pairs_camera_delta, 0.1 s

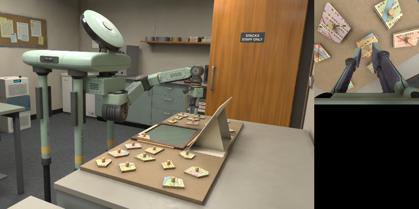R 227 42 1534, -4 98 20, -37 -20 91, 24. Base. Camera 403, 4 -98 -20

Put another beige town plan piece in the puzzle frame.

position x=-1 y=+19 z=+4 grip=-3
